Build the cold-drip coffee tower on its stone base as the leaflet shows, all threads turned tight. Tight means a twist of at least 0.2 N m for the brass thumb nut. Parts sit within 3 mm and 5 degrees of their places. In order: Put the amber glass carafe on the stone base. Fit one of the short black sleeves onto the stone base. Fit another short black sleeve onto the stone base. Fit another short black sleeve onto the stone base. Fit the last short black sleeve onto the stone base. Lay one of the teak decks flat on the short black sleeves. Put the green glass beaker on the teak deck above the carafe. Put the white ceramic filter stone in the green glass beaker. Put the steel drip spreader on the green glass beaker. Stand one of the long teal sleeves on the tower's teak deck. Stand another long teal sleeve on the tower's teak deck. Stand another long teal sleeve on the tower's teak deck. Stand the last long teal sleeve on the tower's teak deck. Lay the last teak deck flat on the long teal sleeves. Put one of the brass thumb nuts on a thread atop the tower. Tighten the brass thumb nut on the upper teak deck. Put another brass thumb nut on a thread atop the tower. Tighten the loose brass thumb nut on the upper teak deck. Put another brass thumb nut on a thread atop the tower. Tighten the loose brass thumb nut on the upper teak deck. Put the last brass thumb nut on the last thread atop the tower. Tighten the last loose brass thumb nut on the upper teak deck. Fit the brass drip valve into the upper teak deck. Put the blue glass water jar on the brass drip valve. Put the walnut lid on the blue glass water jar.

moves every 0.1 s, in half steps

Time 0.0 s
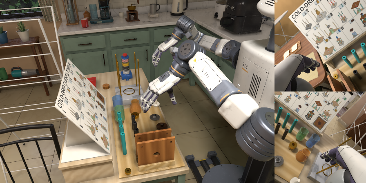C532 R535619515500600500401500483096t515488623i521606624m504606625r487607622l472604602e596612582 L516614411500600500599500517096t515512623i521394624m504394625r487393622l472396602e571589341

hold
R500498500 L500498500
R500490500e500490500 L500490500e500490500
R500480500e500480500 L500480500e500480500
R500470500e500470500 L500468500e500468500
R500460500e500460500 L500460500e500462500
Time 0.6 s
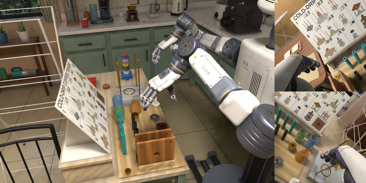C532 R535616515500600500401500483096t515488623i521606624m504606625r487607622l472604602e596608582 L516610411500600500599500517096t515512623i521394624m504394625r487393622l472396602e571586341

R500450500e504444502 L500452500e500454500
R500442500e506430503 L500444500e499448503
R500444500e506434503 L500444500e501448502
R500456500e500454500 L500454500e500456500
R500462500e499464498 L500462500e500460500
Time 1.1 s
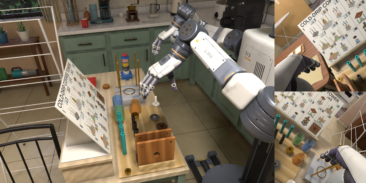C532 R535603515500600500401500483096t515488623i521606624m504606625r487607622l472604602e597594583 L516598411500600500599500517096t515512623i521394624m504394625r487393622l472396602e571574341

R499458498e500458500 L500460500e500458500
R499456498e500456500 L500456500e500456500
R500454500e500456500 L502454499e500454500
R500454500e500454500 L500452500e500454500
R500454500e500454500 L500454500e500454500
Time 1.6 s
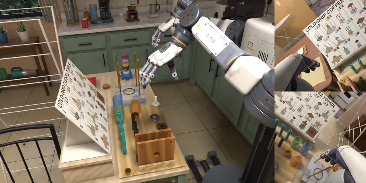C532 R535592515500600500401500483096t515488623i521606624m504606625r487607622l472604602e597583583 L517587411500600500599500517096t515512623i521394624m504394625r487393622l472396602e571563341

R500454500e500454500 L500454500e500454500
R500452500e500450500 L500454500e500452500
R500454500e500454500 L500454500e500454500
R500456500e500458500 L500456500e500456500
R500456500e500458500 L500456500e500456500
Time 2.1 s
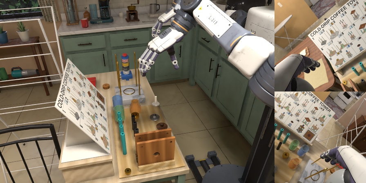C532 R535581515500600500401500483096t515488623i521606624m504606625r487607622l472604602e597572583 L517576411500600500599500517096t515512623i521394624m504394625r487393622l472396602e571552341

R500454500e500454500 L500456500e500454500
R500454500e500456500 L500456500e500454500
R500454500e500454500 L500454500e500454500
R500454500e500452500 L500452500e500454500
R500454500e500454500 L500454500e500454500
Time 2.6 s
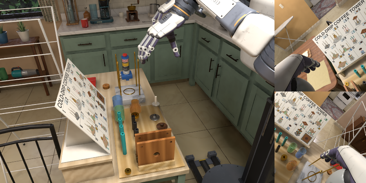C532 R535570515500600500401500483096t515488623i521606624m504606625r487607622l472604602e597561583 L516565411500600500599500517096t515512623i521394624m504394625r487393622l472396602e571541341

R500456500e499458498 L500456500e500454500
R500454500e497458499 L500456500e500452500
R500458500e497462499 L500458500e500456500
R500464500e496472498 L500464500e500460500
R500476500e495484496 L500474500e499470498
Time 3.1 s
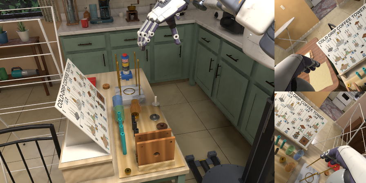C532 R535559515500600500401500483096t515488623i521606624m504606625r487607622l472604602e596551582 L517554411500600500599500517096t515512623i521394624m504394625r487393622l472396602e571530341

R500486500e496492498 L500486500e498482501
hold
hold
R500498500
hold
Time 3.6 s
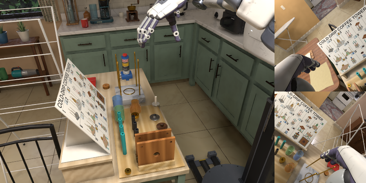C532 R535558515500600500401500483096t515488623i521606624m504606625r487607622l472604602e596550582 L516553411500600500598500517096t515512623i521394624m504394625r487393622l472396602e571528341

hold
B500500501
B500498508
B500494520
B500490535
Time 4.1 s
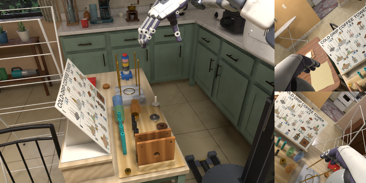C532 R533558513500600500402500480096t515488623i521606624m504606625r487607622l472604602e592550582 L518553409500600500598500520096t515512623i521394624m504394625r487393622l472396602e574528340

B500487549
B499484561
B498482568
B497481572
B496480574
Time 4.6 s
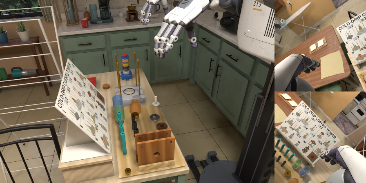C532 R521558497500600500408500461096t515488623i521606624m504606625r487607622l472604602e562550575 L526553392500600500592500539096t515512623i521394624m504394625r487393622l472396602e599528335

B495481572
B495483568
B495486559
B495489548
B496492535
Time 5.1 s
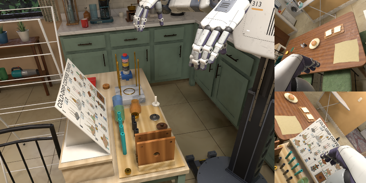C532 R514558474500600500421500439096t515488623i521606624m504606625r487607622l472604602e536550561 L546553373500600500579500561096t515512623i521394624m504394625r487393622l472396602e627528336

B497495521
hold
hold
hold
hold
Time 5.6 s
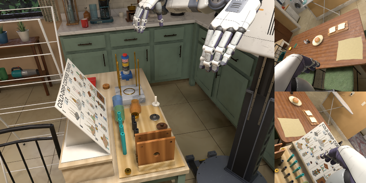C532 R513558470500600500423500436096t515488623i521606624m504606625r487607622l472604602e533550559 L549553371500600500577500564096t515512623i521394624m504394625r487393622l472396602e632528337

hold
hold
hold
hold
hold
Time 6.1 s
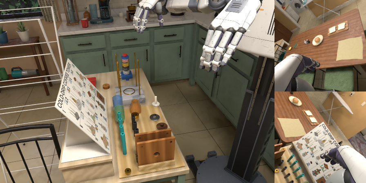C532 R513558470500600500423500436096t515488623i521606624m504606625r487607622l472604602e533550559 L549553371500600500577500564096t515512623i521394624m504394625r487393622l472396602e632528337

hold
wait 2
R502502496499500498500
R507504489494498494500
R513508479489498488500e499510498
R520510470483498482500e499514494
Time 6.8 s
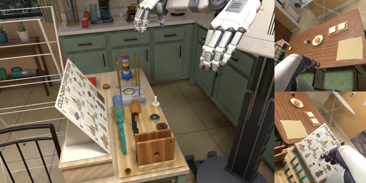C532 R515558468504600496424500435096t515488623i521606624m504606625r487607622l472604602e532551558 L549553371500600500577500564096t515512623i521394624m504394625r487393622l472396602e632528337

R528512461477498476500e502518499
R537510451471496470500e499524491
R543508446467498463500e500528493
R549502440464498454500e499532491
R554496437459500445500e502536492
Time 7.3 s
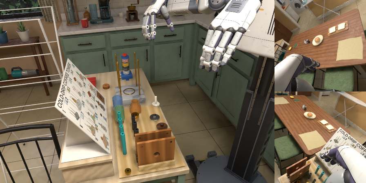C532 R525560455530592474426505433096t515488623i521606624m504606625r487607622l472604602e532556557 L549553371500600500577500564096t515512623i521394624m504394625r487393622l472396602e632528337

R557486435455504438500e505542493
R556474438453506430500e508546491
R553460440451508419500e511548491
R543448446450512409500e516552491
R525436456450516402500e520554495
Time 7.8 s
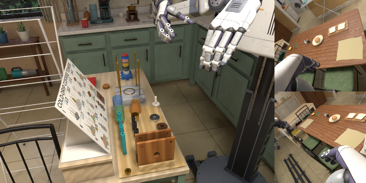C532 R540551439571542443431524431096t515488623i521606624m504606625r487607622l472604602e534567555 L549553371500600500577500564096t515512623i521394624m504394625r487393622l472396602e632528337

R503428466452518392500e526558497
R476426479452518384500e530558496
R449430492450520381500e535558496
R428434507450522388500e537556497
R417436520448524401500e534552494
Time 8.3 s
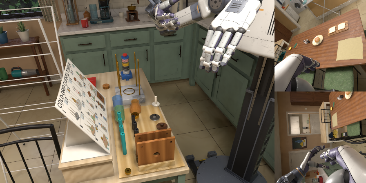C532 R532530434554448434457550425096t515488623i521606624m504606625r487607622l472604602e542581554 L549553371500600500577500564096t515512623i521394624m504394625r487393622l472396602e632528337

R413438534446528414500e532548491
R403448544445524407500e527544487
R393466547446508386500
R389494536448484369500
R397518522446470365500
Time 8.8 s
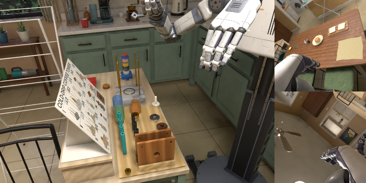C532 R505518445477409465490538408096t515488623i521606624m504606625r487607622l472604602e547590551 L549553371500600500577500564096t515512623i521394624m504394625r487393622l472396602e632528337

R406536510445464368500e493518476
R418552501446464370500
R430566494444464371500
R445576485443466373500e493512479
R460582479446468379500e492510482
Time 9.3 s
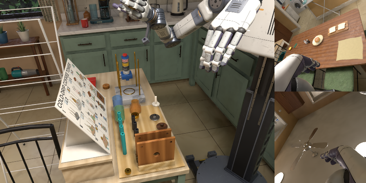C532 R484531446412458479530483406096t515488623i521606624m504606625r487607622l472604602e545594545 L549553371500600500577500564096t515512623i521394624m504394625r487393622l472396602e632528337

R473586476447472380500e493508483
R478598485448482378500e498512485
R475616512458500379500e511514496
R472634548473518389500e526516508
R477640576486530400500e536516519
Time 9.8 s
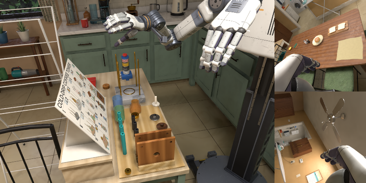C532 R476563446419549469485431430096t515488623i521606624m504606625r487607622l472604602e547597543 L549553371500600500577500564096t515512623i521394624m504394625r487393622l472396602e632528337

R489634589493534412500e538512522
R503622590498536420500e538510522
R516612588500534428500
R524598586504534438500
R528586585508532445500
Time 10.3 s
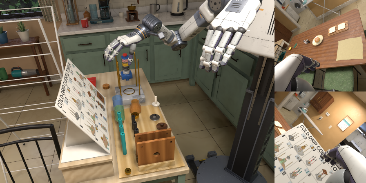C532 R479594468460590485427459445096t515488623i521606624m504606625r487607622l472604602e557600549 L549553371500600500577500564096t515512623i521394624m504394625r487393622l472396602e632528337

R532574583510528453500
R533562578511524459500
R533552569510522465500
R530540557508518470500
R526530545508514477500
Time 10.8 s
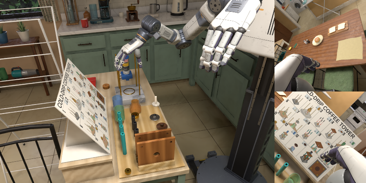C532 R488609486491600497409490461096t515488623i521606624m504606625r487607622l472604602e564600554 L549553371500600500577500564096t515512623i521394624m504394625r487393622l472396602e632528337

R520522535506510483500
R514514524505508488500
R508508514
R503502505501502497500
hold
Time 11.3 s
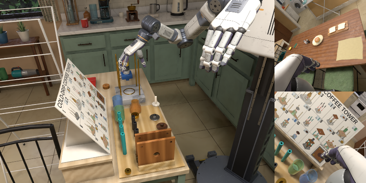C532 R492613492500600500406500466096t515488623i521606624m504606625r487607622l472604602e566599556 L549553371500600500577500564096t515512623i521394624m504394625r487393622l472396602e632528337

hold
hold
Rr500497501
Ri501500500m501500500r500476499l501488505
Ri502500500m502500500r501442481l504457504
Ri502500500r502440455l507438480
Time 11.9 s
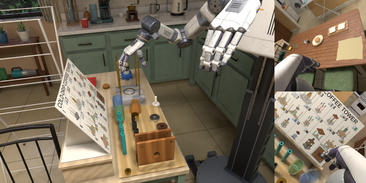C532 R492613492500600500406500466096t515488623i522605624m505606625r487577619l473587608e566599555 L549553371500600500577500564096t515512623i521394624m504394625r487393622l472396602e632528337

Rr503463450l506451456
Rr501490468l503479458
Rr501499489
Rl500501492
R501508502r500500498l500501497
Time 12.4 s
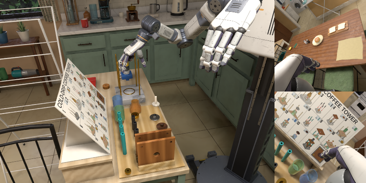C532 R492613492500600500406500466096t515488623i523606624m506606625r490539570l479539562e566599555 L549553371500600500577500564096t515512623i521394624m504394625r487393622l472396602e632528337

R499530505503498501500r500501496l500500497
R499556510503494501500t500508501i500489501m500492500
R500582516505492501500t500512501i500485501m500488500
R499596519506490503500t500513501i501487500m500488500
R501604522506488503500t500512500i501489500m500488500
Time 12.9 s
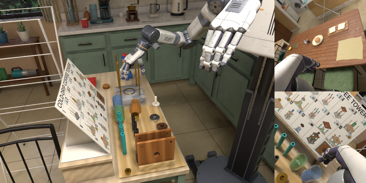C532 R491624494499600503407500462083t515497624i523593625m506597625r490540566l478539559e573601556 L549553371500600500577500564096t515512623i521394624m504394625r487393622l472396602e632528337

R500604523506488503500t500512500i500495500m500488500
R503606526506488503500t500506500i500495500m500494500
R502602524507490505500t500505500i500496500m500495500
R502604524507490505500t500505500r500500499
R499598519506492503500t500501500i500499500m500499500r499500500
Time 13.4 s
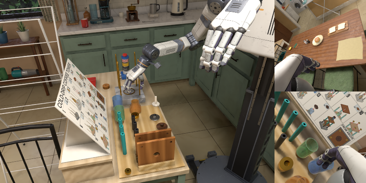C532 R491652501496600509412500453058t515511624i524583625m506584625r490540566l478539559e582604556 L549553371500600500577500564096t515512623i521394624m504394625r487393622l472396602e632528337

R499584514504494502500t500505500i500497500m500497500r500500499
R498560508t500499500i500499500m501499500r500500501
R499534503501498502500i499500500r501500500
Rt500498500i500501500r500500501
Rr499500500
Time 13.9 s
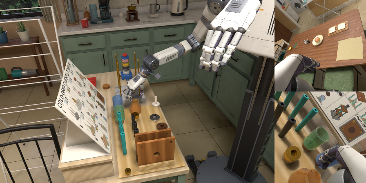C532 R491666503494599511413500450056t515512624i523582625m507582625r491540566l478539559e583606555 L549553371500600500577500564096t515512623i521394624m504394625r487393622l472396602e632528337

hold
hold
R498508501
R495520503t500502500i500498500m500497500r501500500
R495530503t500505500i500495500m500495500
R497532502m500495500
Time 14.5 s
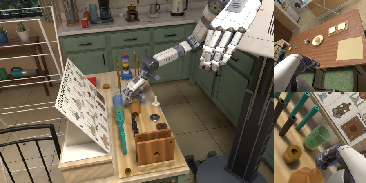C532 R491669503494599511413500450052t515513624i524580625m507580625r490540566l478539559e583606554 L549553371500600500577500564096t515512623i521394624m504394625r487393622l472396602e632528337

R499522503t500505500i500495500m500495500
Rt500504500i500495500m500495500
R500502500t500504500i500495500m500495500
Rt500504500i500495500m500499500
Rt500502500i500499500m500499500
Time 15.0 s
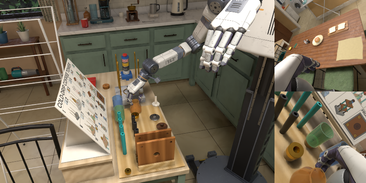C532 R490672503494599511413500450041t515517625i524574626m507574626r490540566l478539559e583607553 L549553371500600500577500564096t515512623i521394624m504394625r487393622l472396602e632528337

Rt500509498i499497499m499496498r500500498l501501499
Rt501515497i499494499m499492498r500500497l501500497
R500492500t501517496i499492498m500491497l501500497
R499462503t501517497i499491499m500491498r500500497l501500497
R499430505t501517497m500490498r500500497
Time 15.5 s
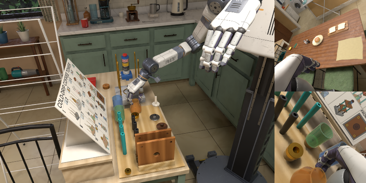C532 R490669503494599511413500450039t515520624i524573625m506573625r491540563l479539556e583606554 L549553371500600500577500564096t515512623i521394624m504394625r487393622l472396602e632528337

R497400515500502500500l500500498
R495386524i499492498r499500497l500500498
R492380534
R492382542r500500497l500501498
R488386548499502498500
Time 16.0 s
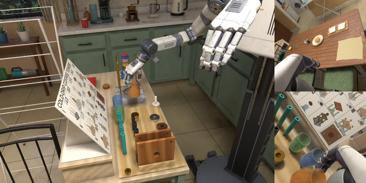C532 R489643510494599511413500451038t515519624i523571625m506573626r490540559l479540553e581596564 L549553371500600500577500564096t515512623i521394624m504394625r487393622l472396602e632528337

R487390554499504498500
R485394562500504500500m500491497r500501499l500501499
R485402571500504500500
R481418580500504500500
R478442586500506500500r499501499l500501499
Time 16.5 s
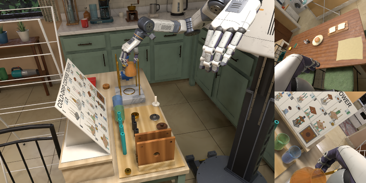C532 R486618526494599510411500454038t515519624i523571625m506573625r490541557l478541552e580586571 L549553371500600500577500564096t515512623i521394624m504394625r487393622l472396602e632528337

R478484586500506500500
R479528579502506499500
R482574566502506499500r500502499
R485602550501508502500
R491616533501508502500
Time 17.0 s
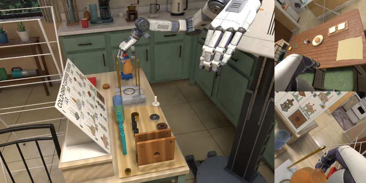C532 R481627543495599510409500458038t515519624i523571625m506573625r490543556l478542551e583588571 L549553371500600500577500564096t515512623i521394624m504394625r487393622l472396602e632528337

R494620522501510502500
R496622514501510502500
R498618508501508502500
R499602505501506502500t500517496i500496499m500490497
R499576503
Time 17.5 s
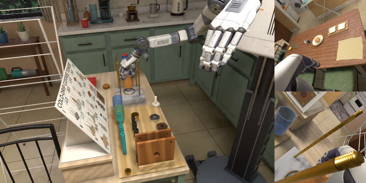C532 R480655547495599511406500465037t515520624i523569625m506573625r490543556l478542551e584597564 L549553371500600500577500564096t515512623i521394624m504394625r487393622l472396602e632528337

R500542500
R502514499500502500500
R500500500
hold
hold
